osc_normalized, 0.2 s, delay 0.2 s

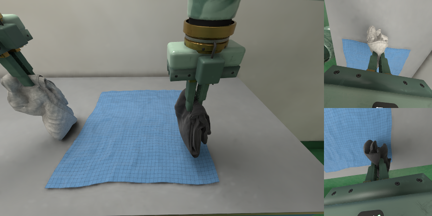R 497 -67 321, 4 -2 -100, 9 -100 2, 8. L 563 320 345, 9 0 -100, 100 -1 9, 7. Base. Head 0 40. Camera 275 1 498, 76 0 -64, 0 -100 0

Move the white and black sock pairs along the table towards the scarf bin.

[0.000, 0.000, 0.000, 0.000, 0.000, 0.000, 0.92, 0.000, 0.000, 0.000, 0.000, 0.000, 0.000, 1.00, 0.000, -0.038, 0.000, 0.000, 0.000]
